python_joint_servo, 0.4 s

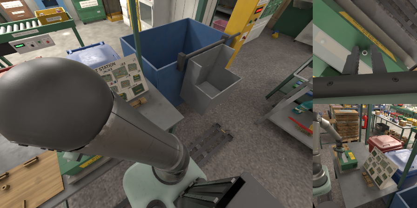R joints -68 20 -23 125 9 41 173, 301 278 126, -3 -8 -100, -72 70 -3, 20. Torso joints 528. Base. Camera -8 107 722, 48 -34 -80, -58 -82 0
arm.servo_j([-1.184, 0.349, -0.398, 2.188, 0.154, 0.717, 3.026])
arm.gripper.move(0.020)
torso.move(0.528)
base.move(0.000, 0.000, 0.000)

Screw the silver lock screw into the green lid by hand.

arm.servo_j([-1.189, 0.328, -0.403, 2.216, 0.156, 0.663, 2.640])
